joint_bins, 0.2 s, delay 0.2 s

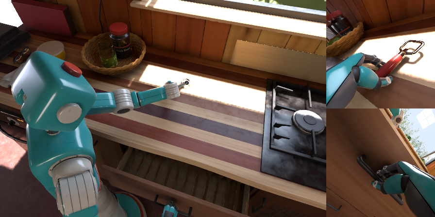R joints -11 27 10 80 105 -60 -94, 266 -198 93, 27 43 -86, 61 61 50, 4, tips 10 23 82, 14 36 82, 3 38 82, -9 35 81, -19 38 73. L joints 63 5 -23 40 -26 -84 116, 508 227 243, 46 11 -88, 11 -99 -7, 23, tips 10 -14 82, 16 -46 83, 4 -46 83, -7 -26 43, -14 -26 39. Torso joints 370. Camera 160 -384 978, 27 56 -78, 90 -43 0

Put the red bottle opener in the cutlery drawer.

128 128 128 128 128 128 128 8 128 128 128 127 129 128 128 128 128 128 128 128 128 128 128 128 128 128 128 128 128 128 11 128 130 128 128 125 128 128 130 128 128 128 128 128 128 128 128
